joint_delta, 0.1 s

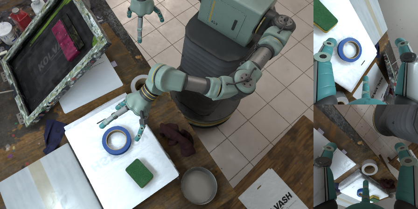R joints 125 49 -90 112 -106 132 110, 383 -235 230, 0 0 -100, 0 100 0, 142, tips 0 -82 147, 71 41 147, -71 41 147. L joints 97 6 -72 58 -145 81 12, 763 -15 214, 72 -23 -66, 63 -20 75, 142, tips 0 82 147, 71 -41 147, -71 -41 147. Torso joints 255. Camera 901 269 1029, -31 -26 -91, -64 77 0

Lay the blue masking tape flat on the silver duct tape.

R494502501506500494507500 L495501501505495500503500 T475
